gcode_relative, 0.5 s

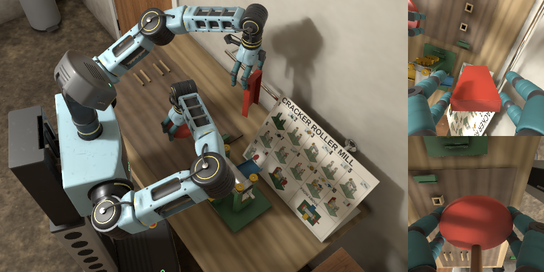R 321 102 1015, -6 17 -98, -94 -33 0, 82, tips 19 -49 131, 19 50 132, -19 51 132, -19 -51 131. L 558 134 1169, 0 0 -100, 77 63 0, 86, tips 19 51 131, 19 -51 131, -19 -43 131, -19 43 131. Base. Camera 185 -695 2119, 15 55 -82, 96 -27 -1

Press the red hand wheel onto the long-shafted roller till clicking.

T1 G91 G1 X0.1 Y-1.5 Z0.1 A0.0 B0.0 C0.0 S66.4
T1 M100 (ring) 1.0 0.0 0.0
T2 G91 G1 X0.3 Y-1.8 Z0.3 A0.0 B0.0 C0.0 S85.7
M100 (base) 27.4 -74.2 0.0
